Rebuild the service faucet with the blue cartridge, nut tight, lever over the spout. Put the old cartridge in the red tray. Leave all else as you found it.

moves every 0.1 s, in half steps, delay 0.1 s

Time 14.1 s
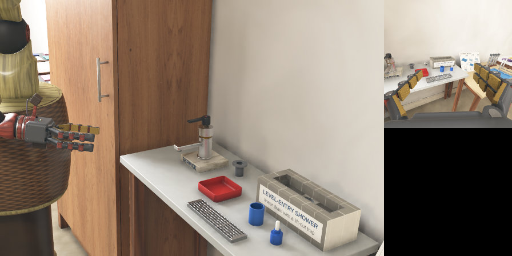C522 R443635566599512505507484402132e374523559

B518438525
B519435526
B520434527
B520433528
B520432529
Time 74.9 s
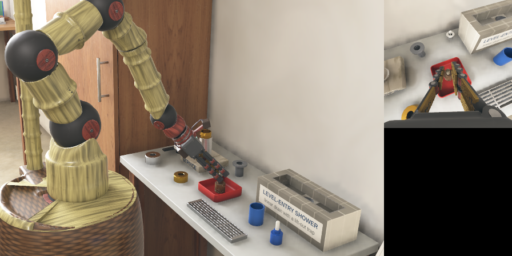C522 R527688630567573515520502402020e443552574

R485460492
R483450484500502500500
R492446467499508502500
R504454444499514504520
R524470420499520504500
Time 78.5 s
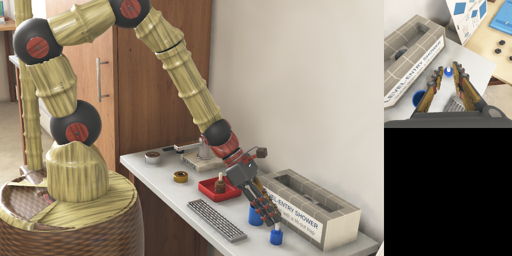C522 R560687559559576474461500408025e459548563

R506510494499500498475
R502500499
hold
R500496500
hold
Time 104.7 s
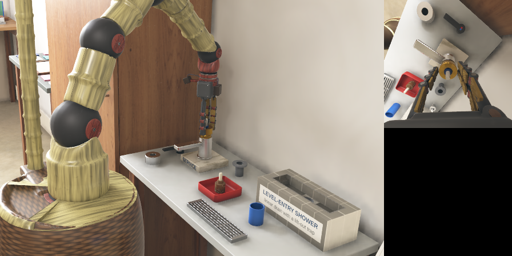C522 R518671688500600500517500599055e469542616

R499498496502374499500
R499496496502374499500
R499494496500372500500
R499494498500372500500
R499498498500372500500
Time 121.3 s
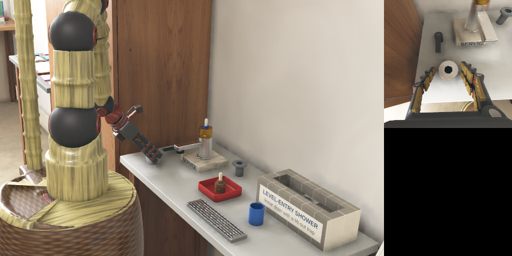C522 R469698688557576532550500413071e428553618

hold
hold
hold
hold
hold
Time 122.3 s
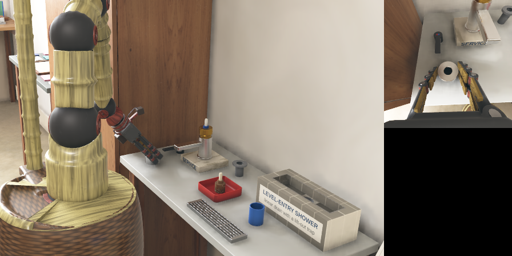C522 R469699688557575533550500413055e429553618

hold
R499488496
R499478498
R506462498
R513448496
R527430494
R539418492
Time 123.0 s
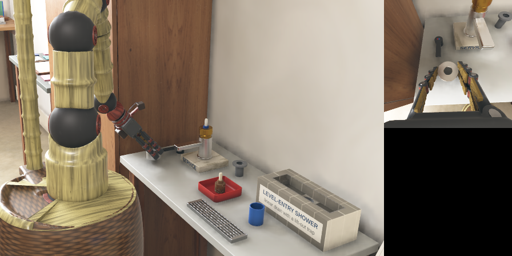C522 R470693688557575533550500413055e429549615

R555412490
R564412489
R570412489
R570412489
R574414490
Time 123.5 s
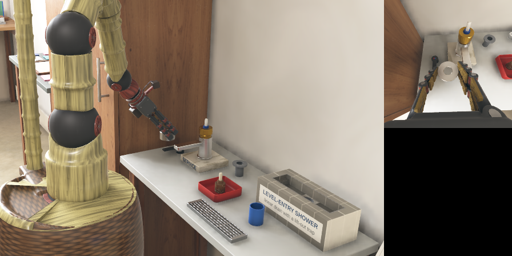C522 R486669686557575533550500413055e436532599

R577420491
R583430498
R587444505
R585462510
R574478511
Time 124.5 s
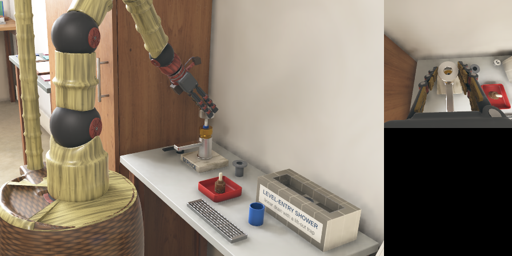C522 R517653687557575532550500413055e446528597

hold
hold
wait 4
R499502496
R497510497
R498524499501500502500
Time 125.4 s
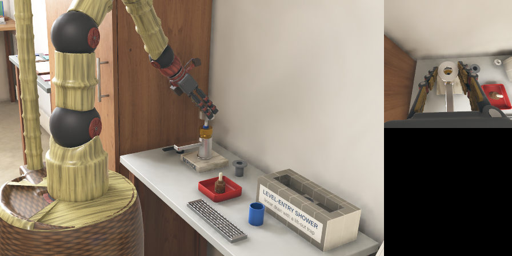C522 R517654687557575533549500413055e446528597

R499534498
R499540496
R499540496
R497532497
R499528496
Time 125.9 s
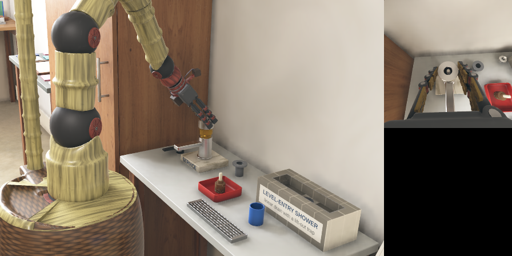C522 R517664688557576532549500413055e448533601

R499522496
R499520496
R499514496
R499508496500500500511
R499502496
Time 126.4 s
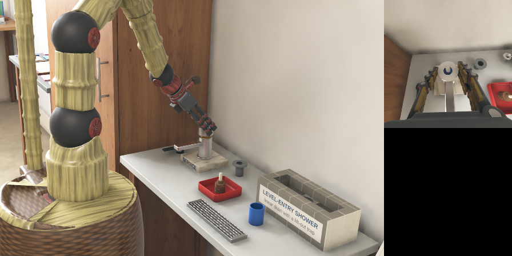C522 R517670687557576533549500413055e449537603

hold
hold
hold
hold
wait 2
R496488495
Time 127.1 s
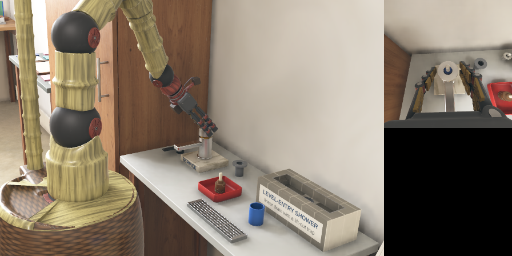C522 R517670687557576533550500413066e449538604

R492478494
R484460490
R477450486
R465446490
R455458495500500500482
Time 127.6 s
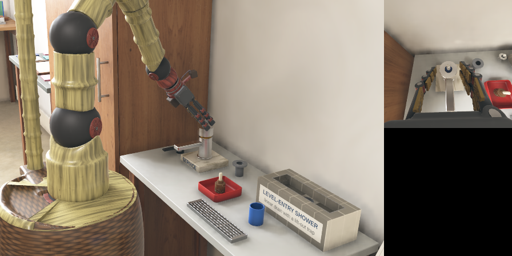C522 R514662686557576533550500413066e447533600

R443484511499500498500
R432514525501500498500
R424548538501500498500
R422568545501498498500
R423582544501498498500
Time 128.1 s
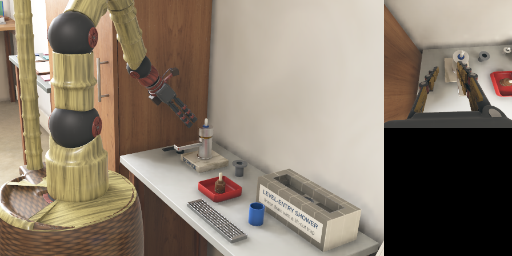C522 R495667693558574533550500413048e439535605

R429586540503500497500
R437580534503500497500
R447568526503498497500
R464546519
R478528511
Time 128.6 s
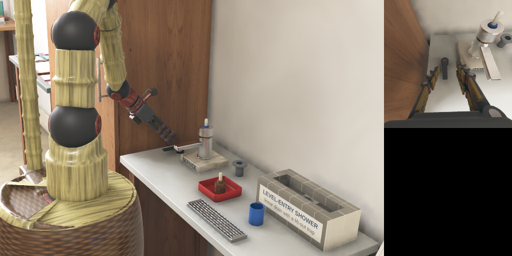C522 R481687702561572534550499413048e433550620

R491510505
hold
R499498496
hold
hold
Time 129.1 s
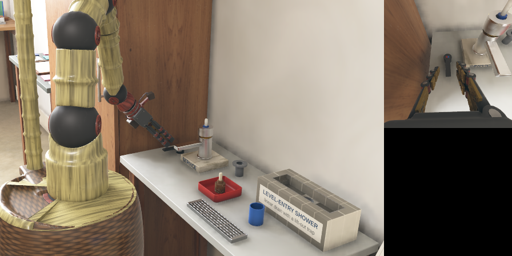C522 R479688703560572535550500413048e433551621

hold
hold
R504504501502500499485
R509512503
R519526507
R525534513500500500500
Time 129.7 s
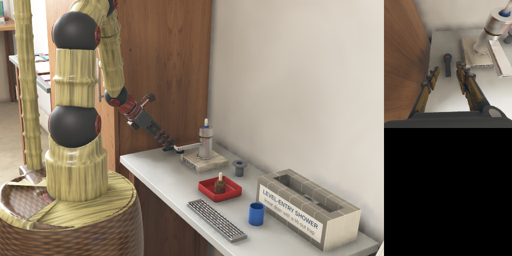C522 R481691704560572535550500413046e434554623

R525536513
R522530512
R516518506
R509506502502500499476
R502498499
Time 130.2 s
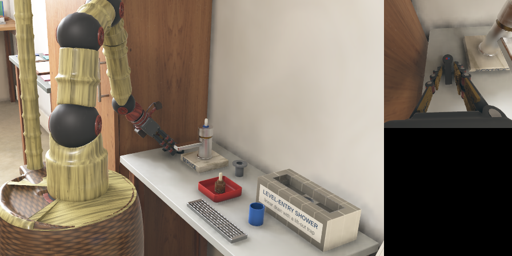C522 R486699707560572535550500413032e437560628

hold
hold
hold
hold
hold
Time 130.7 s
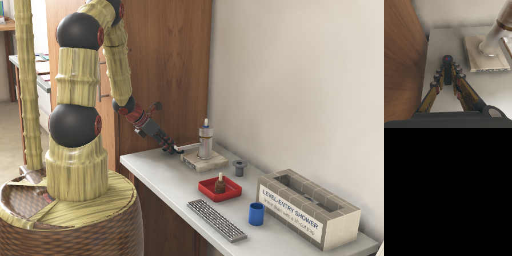C522 R487699707560572535550500413017e437560628

hold
R501490498
R501478496
R502458493
R507440489500500500500
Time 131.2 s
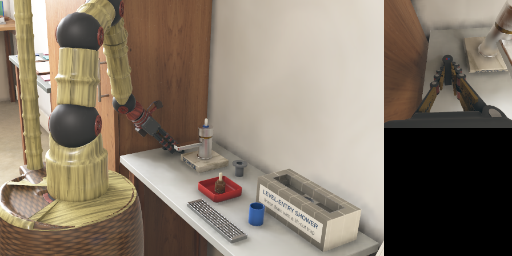C522 R487697707560572535550500413017e437559627

R515422481
R523412472
R531402464
R538398459
R541398456
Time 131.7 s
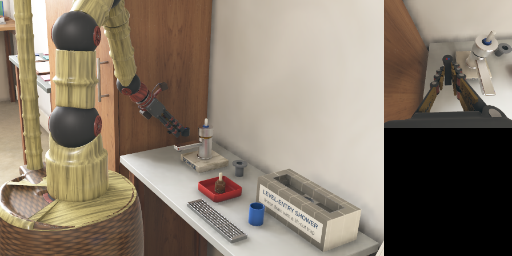C522 R493674700560572536550501414017e439542612

R540398454
R542404452
R544414451
R544438451
R540462454
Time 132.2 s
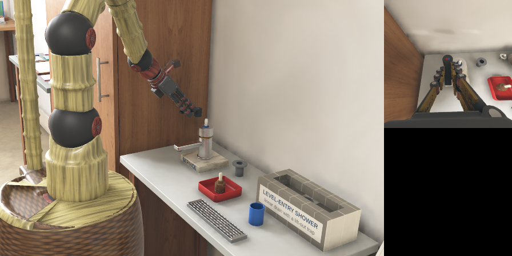C522 R504652688560572535550501414017e440528594

R533490463
R523506472
R510514484
R502508493501500498500
hold
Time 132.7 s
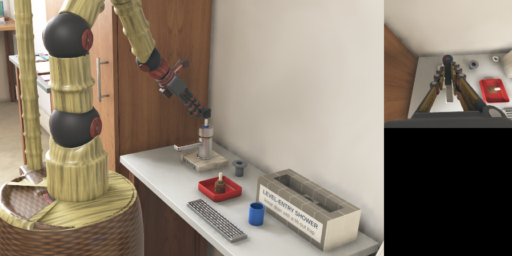C522 R509653683560572535550500413017e441528591

hold
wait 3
R499498498
hold
hold
hold
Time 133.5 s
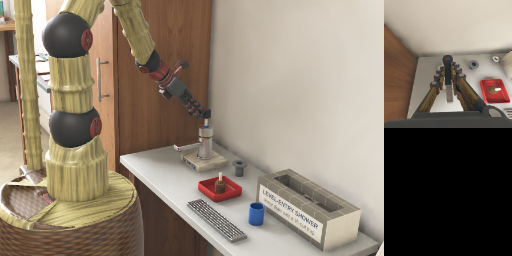C522 R509653683561571535550500413017e441528591

R499498496
R499502496
R499506496
R499508496
R499508496
R499506498
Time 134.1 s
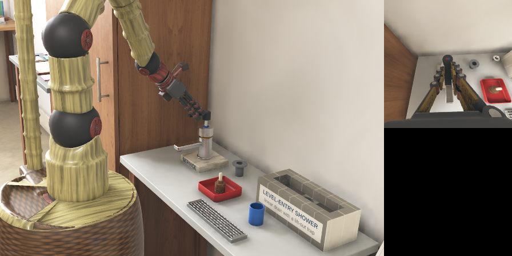C522 R509655683561571535550500413017e441529592

R499506498
R499508498
R499508496
R499508496
R499506496
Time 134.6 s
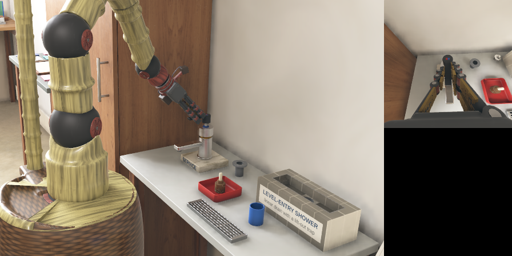C522 R509658683561571535550500414017e442531593

R499508496
R499504498500498500511
R499500498
hold
hold
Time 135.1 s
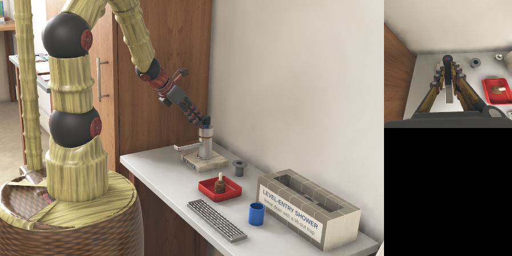C522 R509660683561571536551500414017e442532594

hold
hold
hold
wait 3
R496490495
R494480494
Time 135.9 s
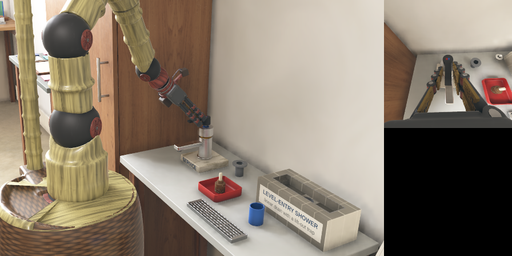C522 R509660683560571536551500414028e442532594

R486464489
R478452484
R464442477
R451438471500500500540
R438440462500500500540
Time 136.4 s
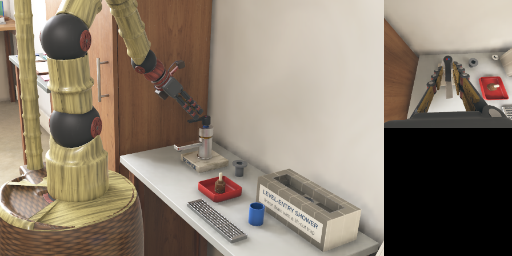C522 R503650679560571536551500414028e436525584

R431446458500502500540
R433456460500502500540
R441466465500500500540
R459476475
R474484483
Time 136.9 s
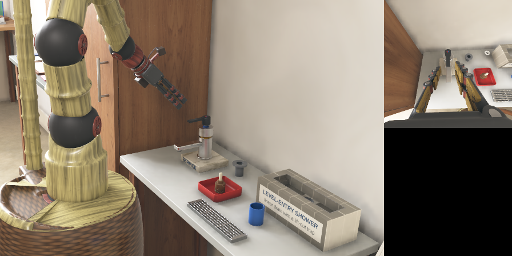C522 R489639671561570536551500414044e430519571

R489492491
hold
hold
R499496496
hold
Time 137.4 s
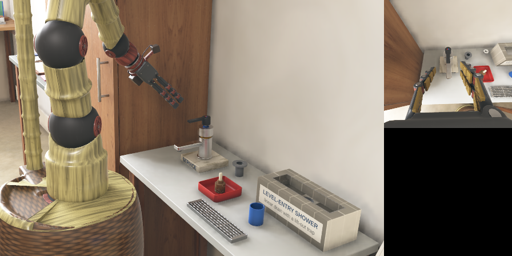C522 R485638669561571536551500414070e429519568

R499496496
hold
hold
hold
hold
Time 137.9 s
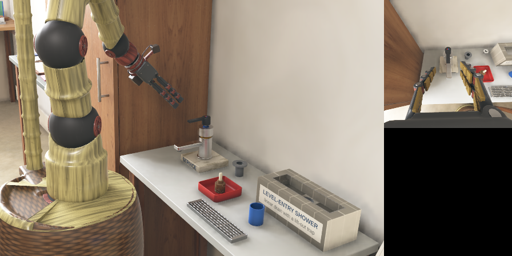C522 R485638669561571536551500414070e429518568

hold
hold
hold
hold
hold
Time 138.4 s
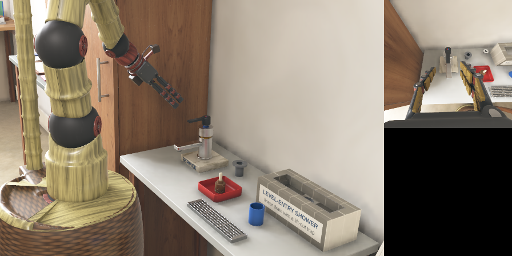C522 R485638669561571536551500414070e429518568

done
